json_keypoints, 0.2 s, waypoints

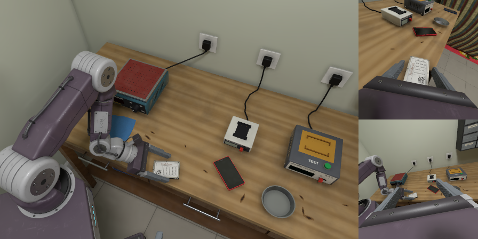R 348 -91 377, 48 81 -33, 85 -52 -4, 110. L 394 240 21, 71 -31 -63, -40 -92 0, 86. Camera 305 -163 888, 20 55 -81, 94 -35 -1
{"right": {"points": [290.1, -188.3, 416.2, 293.0, -56.9, 379.7, 403.5, -125.0, 374.4]}, "left": {"points": [308.2, 277.6, 96.3, 372.5, 191.9, 20.7, 414.9, 289.1, 20.9]}}

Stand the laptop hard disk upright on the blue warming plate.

{"right": {"points": [290.0, -188.3, 416.1, 292.9, -56.8, 379.7, 403.4, -124.9, 374.4]}, "left": {"points": [308.2, 278.5, 92.9, 372.2, 192.6, 17.3, 414.9, 289.5, 17.5]}}
